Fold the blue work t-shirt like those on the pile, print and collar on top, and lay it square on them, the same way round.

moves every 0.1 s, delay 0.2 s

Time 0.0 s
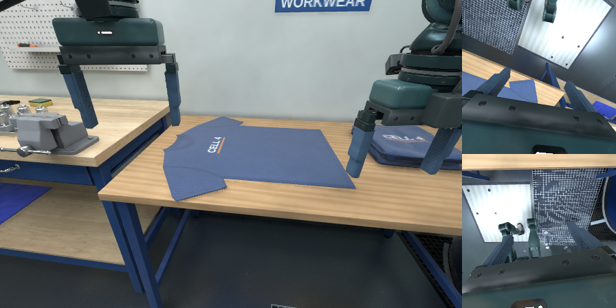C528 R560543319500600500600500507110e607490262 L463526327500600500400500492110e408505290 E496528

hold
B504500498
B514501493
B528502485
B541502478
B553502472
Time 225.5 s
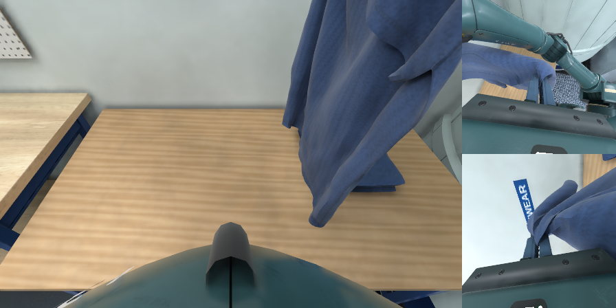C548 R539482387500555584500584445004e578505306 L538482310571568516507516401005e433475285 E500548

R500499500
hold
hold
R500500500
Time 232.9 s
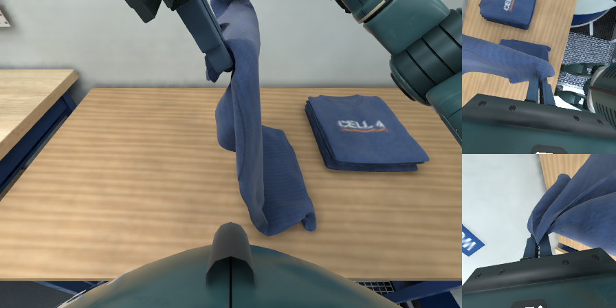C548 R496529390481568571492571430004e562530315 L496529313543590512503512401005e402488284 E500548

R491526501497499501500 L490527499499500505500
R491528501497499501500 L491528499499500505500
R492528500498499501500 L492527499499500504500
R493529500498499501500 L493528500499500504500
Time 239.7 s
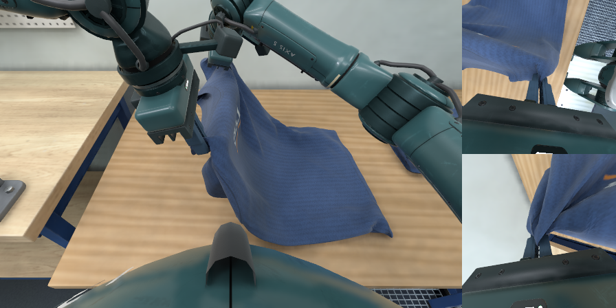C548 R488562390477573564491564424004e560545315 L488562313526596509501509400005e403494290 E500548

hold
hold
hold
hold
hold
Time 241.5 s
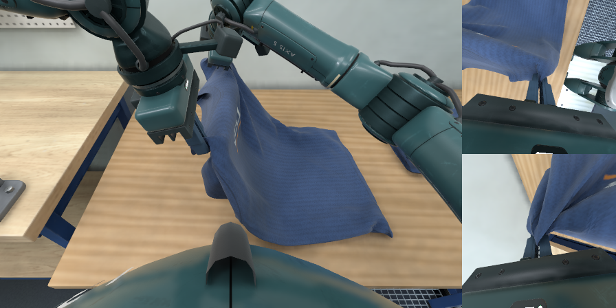C548 R488562390477573564491564424004e560545315 L488562313526596509501509400005e403494290 E500548

R482518479498499502500 L483518478498500503500
R478523475497499503500 L479522474497500504500
R478523475496498503500 L478523475497500505500
R479524478496498503500 L479523478497500505500
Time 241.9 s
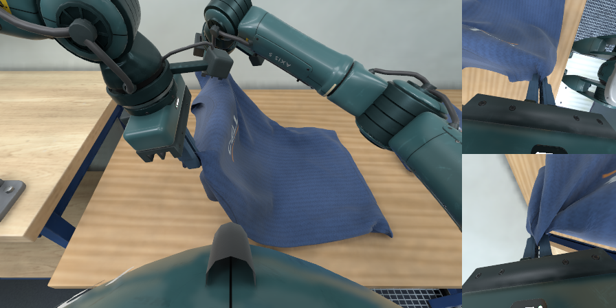C548 R482568383474574562491562422004e560549315 L482568306523597507501507400005e399495288 E500548

R480523481497498503500 L480523480497500505500
R481523484497498504500 L481522483497500505500e494504498
R482523487496498504500 L482522486497500505500e497504500
R483523491496499503500 L483522491497500504500e497506501
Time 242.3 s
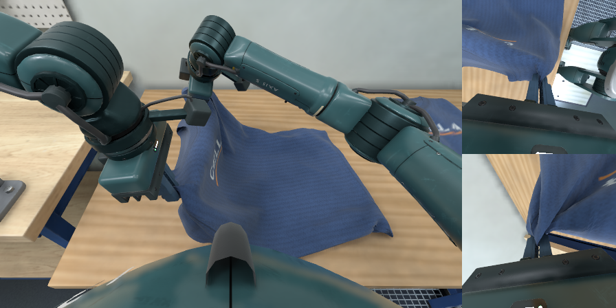C548 R475576375470575558490558419004e558554314 L475576299517598504500504400005e396497287 E500548

R484523494497499503500 L484522494497500504500
R485523498498499503500 L485522497498500504500
R486522501499499503500 L486522500499500503500
R486522503500499502500 L486522503500500502500e493517504
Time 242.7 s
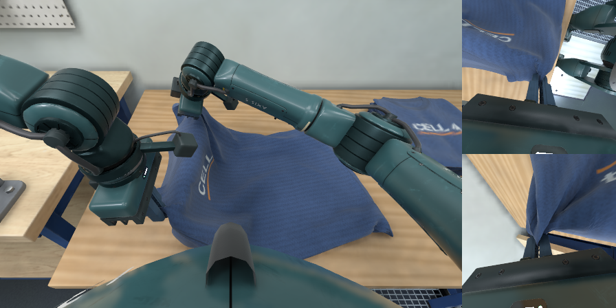C548 R467587372464577554489553416004e554561312 L467587295510599500500500400005e394501288 E500548

R487523504501499502500 L487522504500501502500e490523505
R487522506500499502500 L488522506500500503500e490527506
R489522507500499503500 L488521507500500503500e491527505
R490521507 L489521507500500502500e491526503
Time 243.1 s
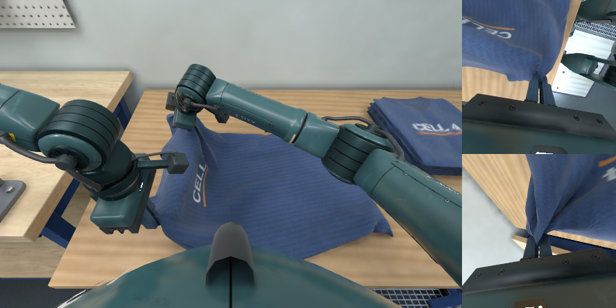C548 R462595373462575553489553416004e550564311 L462595296507600500500500400005e392506290 E500548

R491521507501500502500 L490521507500500502500e493524503
R491520507501500502500 L491521508500500502500e496520503
R492519508501500502500 L492519508e496519501
R493519509502500501500 L493519509500500501500e496521501
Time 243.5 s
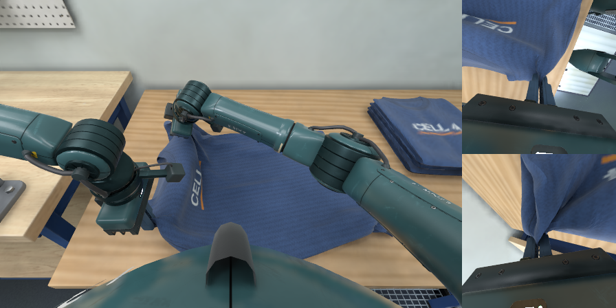C548 R457605377459574553487553416004e545567308 L457605300503600500500500400005e388519292 E500548

R493518510502500501500 L493519510500500501500e496517501
R493517510502500501500 L493519511e500512502
R495517511502500501500 L493518512500500501500e502510503
R495517512502500501500 L494518512
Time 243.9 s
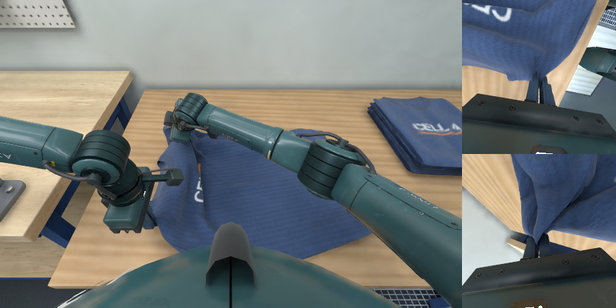C548 R455611380458572555487555417004e540569307 L455612303502600500500500400005e387525292 E500548

R495516512502501501500 L495518513500500501500e500512503
R495516513502501501500 L495517514e501518502
R496515513502500501500 L496516514500500501500
R498509509 L497510509
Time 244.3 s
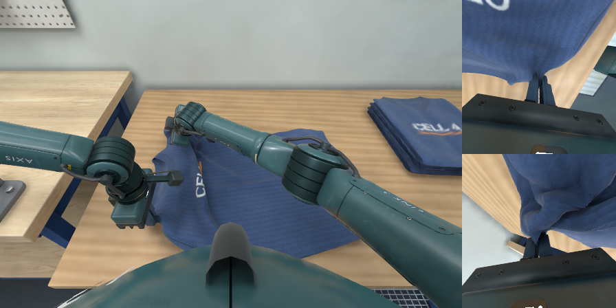C548 R452619386457570557485557419004e531569304 L452620310501600500500500400005e387532293 E500548

R500502503501500501500
L500500500
hold
hold
